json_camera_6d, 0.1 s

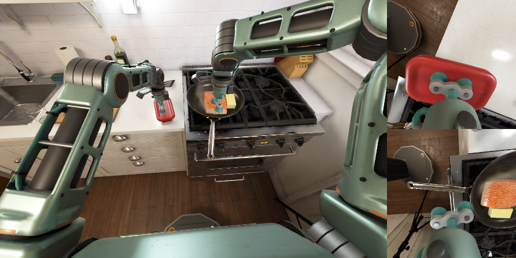R 93 -95 570, 0 61 79, -24 -77 60, 40. L -171 -112 763, -1 62 79, -27 -76 59, 0. Camera 1553, 0 -61 -79
{"right": {"position": [0.093, -0.095, 0.570], "rotation": [-0.971, 0.189, -0.150, -0.241, -0.767, 0.595], "gripper": 0.040}, "left": {"position": [-0.171, -0.112, 0.763], "rotation": [-0.963, 0.209, -0.170, -0.270, -0.760, 0.592], "gripper": 0.000}}

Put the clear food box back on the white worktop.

{"right": {"position": [0.093, -0.095, 0.570], "rotation": [-0.971, 0.189, -0.150, -0.241, -0.766, 0.595], "gripper": 0.040}, "left": {"position": [-0.178, -0.116, 0.767], "rotation": [-0.909, 0.326, -0.260, -0.417, -0.717, 0.559], "gripper": 0.000}}
